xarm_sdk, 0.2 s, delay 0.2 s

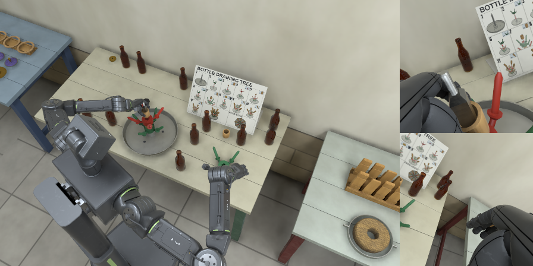R 440 -330 436, 0 0 -100, 100 0 0, 81, tips 13 -10 103, 18 89 104, 3 90 105, -11 90 102, -24 88 86. L 498 319 210, 19 -33 -93, -89 -46 -2, 31, tips 12 -17 105, 20 -60 105, 5 -62 105, -9 -36 47, -18 -35 43. Base. Camera -83 -683 1727, 38 39 -84, 70 -71 -1
right.set_servo_cartesian([439.6, -329.6, 436.0, -179.9, 0.0, 90.0])
right.set_gripper_position(850)
right.move_thumb(12.5, -10.4, 103.3)
right.move_index(17.8, 89.0, 104.3)
right.move_middle(3.3, 89.6, 105.3)
right.move_ring(-10.6, 89.9, 102.2)
right.move_little(-23.7, 87.8, 85.8)
left.set_servo_cartesian([497.9, 319.3, 210.2, -178.9, -22.3, -63.0])
left.set_gripper_position(332)
left.move_thumb(12.2, -17.0, 104.6)
left.move_index(20.2, -60.2, 105.2)
left.move_middle(4.7, -61.9, 105.4)
left.move_ring(-8.9, -35.7, 46.9)
left.move_little(-18.4, -35.2, 42.9)
base.move(0.0, 0.0, 0.0)

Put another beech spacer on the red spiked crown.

right.set_servo_cartesian([439.8, -329.8, 436.0, -179.9, -0.1, 90.0])
left.set_servo_cartesian([497.1, 318.6, 177.8, -178.8, -22.3, -62.9])
left.set_gripper_position(172)
left.move_thumb(13.3, -29.1, 101.5)
left.move_index(18.4, -56.2, 104.3)
left.move_middle(5.5, -53.8, 102.3)
left.move_ring(-9.1, -35.9, 46.6)
left.move_little(-18.0, -34.9, 42.9)
base.move(-0.1, -0.3, 0.0)
